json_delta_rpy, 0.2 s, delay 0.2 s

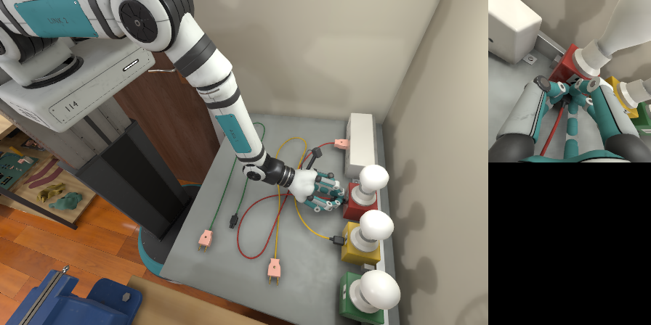R 754 166 46, 89 20 -41, 9 -96 -28, 14, tips 0 -14 142, 11 -4 140, 7 10 141, -5 18 143, -15 -11 143. Camera 743 -192 633, -40 48 -78, 86 48 -15

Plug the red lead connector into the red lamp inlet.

{"arm": {"position": {"x": -0.1, "y": -0.6, "z": 2.9}, "rotation": {"roll": 0.1, "pitch": -0.6, "yaw": -0.1}, "grip": 0.22, "thumb": {"thumb_x": 0.0, "thumb_y": -2.9, "thumb_z": 0.8}, "index": {"index_x": 2.9, "index_y": -0.5, "index_z": 0.6}, "middle": {"middle_x": 1.3, "middle_y": 1.7, "middle_z": 0.1}, "ring": {"ring_x": -5.1, "ring_y": 1.6, "ring_z": 1.2}, "little": {"little_x": -5.4, "little_y": 1.1, "little_z": 1.2}}}
